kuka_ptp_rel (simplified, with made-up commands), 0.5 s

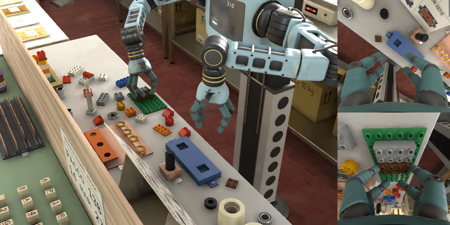R joints 43 62 -65 123 -102 67 54, 368 -139 39, -1 40 -91, -100 1 1, 58, tips 18 -35 131, 19 39 131, -19 17 128, -19 -16 128. L joints 103 81 -96 122 -84 95 -8, 386 322 194, 0 0 -100, 64 -76 0, 44, tips 19 30 131, 19 -30 131, -19 -30 131, -19 30 131. Torso joints 757. Base. Camera 954 1110 899, -39 -72 -57, -87 49 -2

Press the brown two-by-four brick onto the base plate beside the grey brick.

R: PTP_REL {A1 -0.77, A2 -0.80, A3 -0.69, A4 -1.05, A5 -1.37, A6 -0.87, A7 -0.29}
R: GRIP(42.3)
R: SET_thumb({thumb_x 0.9, thumb_y 1.0, thumb_z 0.0})
R: SET_index({index_x 0.0, index_y -2.9, index_z -1.0})
R: SET_middle({middle_x 0.0, middle_y -1.7, middle_z 0.0})
R: SET_ring({ring_x 0.0, ring_y 1.8, ring_z -0.4})
L: PTP_REL {A1 -0.02, A2 -0.23, A3 -0.01, A4 -0.27, A5 0.03, A6 0.01, A7 -0.05}
